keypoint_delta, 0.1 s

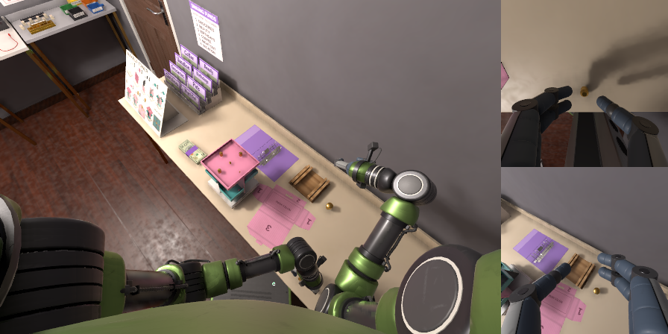R 333 617 375, 10 71 70, 99 1 -15, 39, tips 0 -29 145, 12 27 147, -12 28 147. L 197 925 46, 0 100 0, 62 -1 -78, 36, tips 0 27 145, 12 -26 147, -12 -26 147. Base. Camera 971, 0 87 50, 100 0 0

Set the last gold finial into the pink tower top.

R500500500496500501505500499t500501500m500500500 L499523499494501506505501494t500494499i500505499m500505499 B500500500
